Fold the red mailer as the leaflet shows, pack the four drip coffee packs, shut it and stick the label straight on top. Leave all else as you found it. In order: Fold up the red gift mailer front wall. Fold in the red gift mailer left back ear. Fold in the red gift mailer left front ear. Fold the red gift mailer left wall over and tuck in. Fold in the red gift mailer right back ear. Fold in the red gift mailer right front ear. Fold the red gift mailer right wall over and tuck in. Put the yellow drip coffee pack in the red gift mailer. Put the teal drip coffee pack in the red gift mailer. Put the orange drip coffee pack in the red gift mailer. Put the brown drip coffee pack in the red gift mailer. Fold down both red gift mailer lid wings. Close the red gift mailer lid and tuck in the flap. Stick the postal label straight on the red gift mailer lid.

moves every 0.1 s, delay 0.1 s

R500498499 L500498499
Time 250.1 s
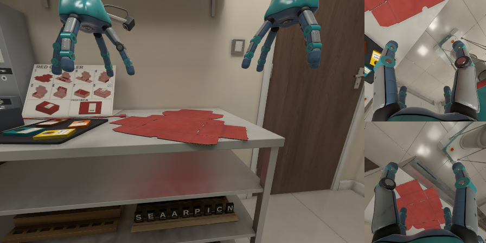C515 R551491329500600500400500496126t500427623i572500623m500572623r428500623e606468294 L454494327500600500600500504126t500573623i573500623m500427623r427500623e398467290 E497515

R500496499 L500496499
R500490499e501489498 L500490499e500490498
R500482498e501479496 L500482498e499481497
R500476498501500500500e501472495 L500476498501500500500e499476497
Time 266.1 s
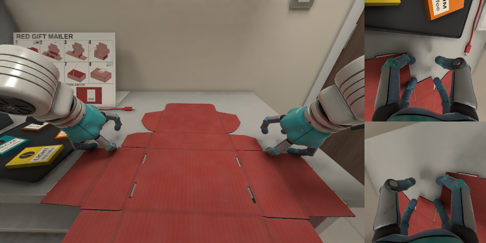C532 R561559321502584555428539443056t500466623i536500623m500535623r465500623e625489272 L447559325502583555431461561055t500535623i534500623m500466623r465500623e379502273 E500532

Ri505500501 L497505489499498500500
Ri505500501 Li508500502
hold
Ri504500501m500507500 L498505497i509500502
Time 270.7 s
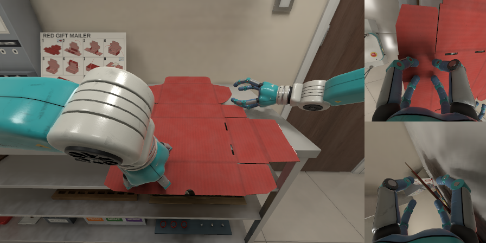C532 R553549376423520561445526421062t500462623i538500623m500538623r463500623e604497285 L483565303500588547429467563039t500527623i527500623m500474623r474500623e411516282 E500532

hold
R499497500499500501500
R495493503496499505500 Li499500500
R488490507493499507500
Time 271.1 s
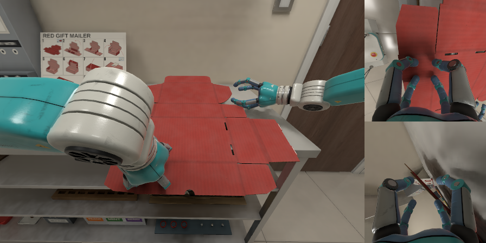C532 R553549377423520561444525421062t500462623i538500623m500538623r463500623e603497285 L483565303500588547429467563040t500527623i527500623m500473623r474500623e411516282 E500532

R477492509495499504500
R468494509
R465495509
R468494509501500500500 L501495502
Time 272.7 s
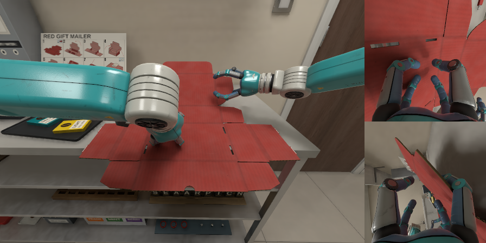C532 R533537372416515551471567432062t500462623i541500624m500538623r463500623e602492288 L490559330501574567429453553036t500527623i523500621m500478621r474500623e418511288 E500532

R501485474521488488500i494500499e518482494 Li508500503m500492503
R501487473520489488500i493500499e517482494 Li509500503m500491503
R501490472520490488500e517480492 Li510500503m500490503
R501492471520491487500e517481491 Li511500504m500489504
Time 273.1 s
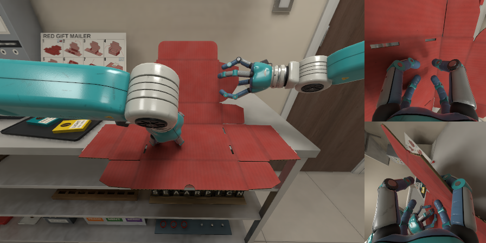C532 R533531361411517542495589454062t500462623i540500623m500538623r463500623e611484285 L490560330501574567429453553036t500527623i523500621m500477621r474500623e418511288 E500532

R501495470520492486500i494500499e516482491 Lm500488504
R501497470520493485500 L498506500i512500504
R501499470520494484500 Li513500504m500487504
R502502470519495483500i495500499e517491485 Li514500504m500486504
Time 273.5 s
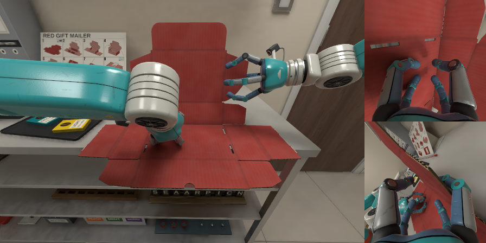C532 R534529348410524537519597484062t500462623i538500623m500538623r463500623e618476280 L490559330501574567429453553036t500527623i523500622m500477622r474500623e418510288 E500532

R502505470519496483500e517496484 Li515500504m500485504
R501508470519498483500e518507481 Li515500504m500485504
R501512469518499482500e520521476 Li515500504m500485504
R502514469517498481500e519530473 Li516500503m500484503
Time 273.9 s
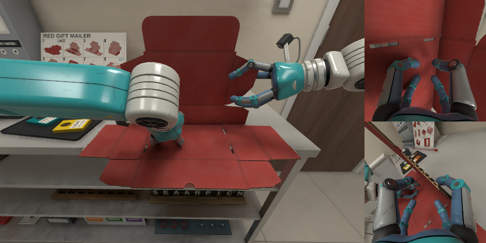C532 R534531334416535541544589513062t500462623i536500623m500538623r463500623e627476273 L490559331501574567429453552037t500527623i524500623m500476623r474500623e418511288 E500532

R503517469516496480500i497500500e515532474 Li516500503m500484503
R504518471515495480500e511528477 Lm500483503
R505519474512495483500i498500500e507523481 Li517500503
R504517479509495488500e505519484
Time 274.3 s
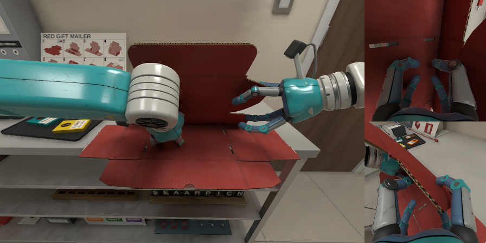C532 R536539321426548547566566535062t500462623i536500623m500538623r463500623e633489261 L490559331501574567429453552037t500527623i524500623m500476623r474500623e418511288 E500532

R502510489504497494500i497500499e502510492 Li518500503m500482503
Re501504497
R500502499i489500498 Li519500503m500481503
R500501499499500500500i487500498 Lr498500500
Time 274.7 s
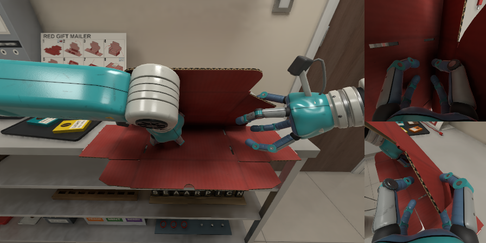C532 R537544316430553549571554544062t500462623i545500624m500538623r463500623e635494257 L490559331501574568429453552037t500526623i524500623m500476623r474500623e418511288 E500532

Ri485500498 Li520500503m500480503r498500501
R499499502498501502500t500494500i491500498m500506500r493500500
R496490512493504510500t500485500i500500499m500515500r485500500 Li521500503m500479503
R493481522487507517500t500478500i512500500m500523500r477500500 Lt500501500
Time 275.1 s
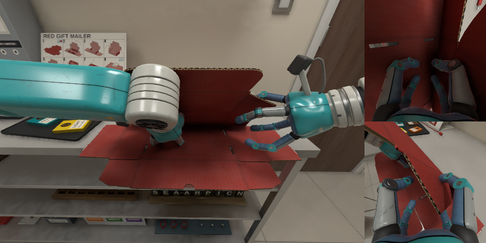C532 R536543316429552548571557542066t500460623i543500623m500540623r460500623e634494257 L490559331501573568429452552037t500526623i524500623m500475623r473500624e418511288 E500532

R493478527485507519500t500473500i526500501m500527500r473500500 Li521500503m500479503r499500500
R494480528484506519500t500478500i532500499m500523500r476500500 Lr500500499
R497484529482506518500i528500495r485500499 Li520500503m500480503
R499486531482507516500i519500494 Lt500499500
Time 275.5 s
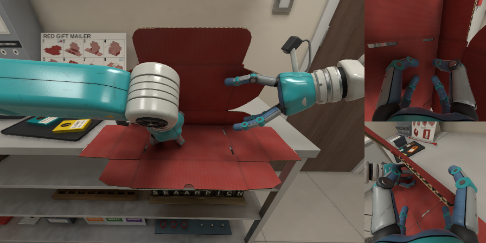C532 R534534328421541545553582519125t500430624i570500624m500569624r430500624e631487265 L490559331501574568429453552040t500527623i527500623m500473623r473500623e418510288 E500532

R500489533482510512500 Li520500503
R500493532481513509500
R500497531481516506500i499500501
R499499530482517504500i496500503
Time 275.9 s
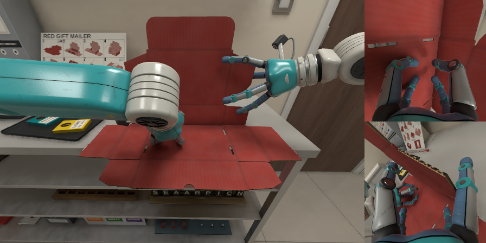C532 R534531342421539547538592486126t500427623i584500618m500572623r427500623e623471277 L490559331501574568429453552040t500526623i527500623m500473623r473500623e418510288 E500532

R498501530483517502500i494500504
R499504530482518502500i492500504
R500506529482518503500i492500504
R503506525483517504500i492500503
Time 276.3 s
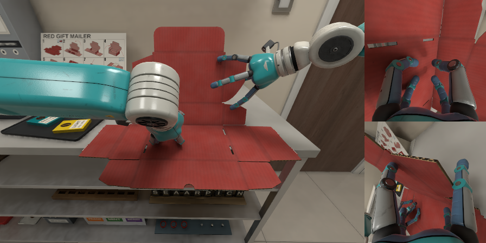C532 R533532355433550554525585453126t500427623i578500622m500572623r427500623e619480279 L490559331501574568429453552040t500526623i527500623m500473623r473500623e418510288 E500532

R518507511487513505500i494500501
R532507497490510505500i497500499 Lm500481503
R532505490490514504500i500500498e519505482
R523503490488519502500i503500498e514510485
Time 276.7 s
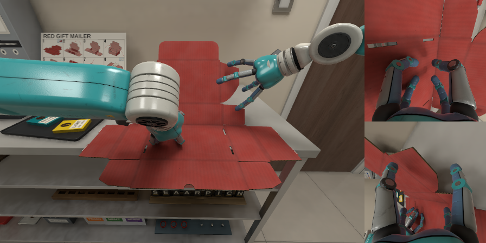C532 R543536358440557556508574434126t500428623i569500625m500572623r427500623e620483278 L490559331501574568429453552040t500526623i527500623m500473623r473500623e418510288 E500532

R517502493485523502500i504500499 Li519500503
R515502495483527503500
R513502495483528503500 Lm500482503
R511503495483528502500 Lm500482504
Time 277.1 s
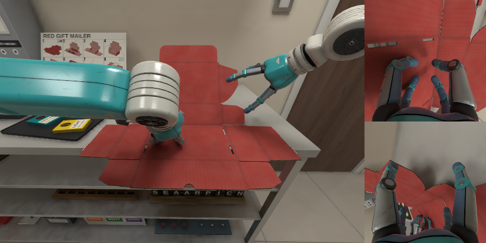C532 R551537354459568561478557421126t500428623i573500623m500572623r427500623e624487273 L490559331501574568429453552040t500526623i527500623m500473623r473500623e418510288 E500532

R511503496482528502500
R510503496482528503500
R508504495483527503500e489496511 Li518500503m500483503
R506505495483527502500e486497513
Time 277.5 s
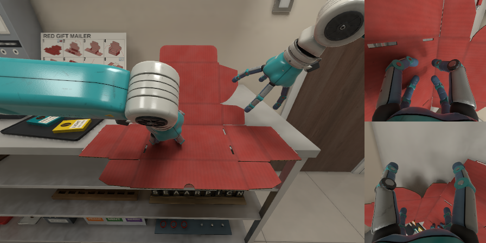C532 R556539352481582553443534426126t500428623i573500623m500572623r427500623e621489276 L490559331501574568429453552040t500526623i528500623m500473624r473500623e418510288 E500532

R504506495482528502500
R503508494482528503500
R502508495483528503500 Li517500503
R501508495483527502500
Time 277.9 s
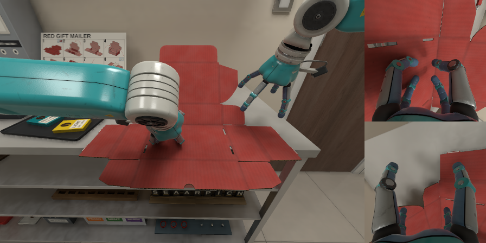C532 R558543349496594534414514450126t500428623i573500623m500572623r427500623e614489281 L490559331501574568429453552040t500526623i528500623m500473624r473500623e418510288 E500532

R501508495482527502500
R500510495482527503500 Lm500484503
R495517497485524502500
R487525500489518501500
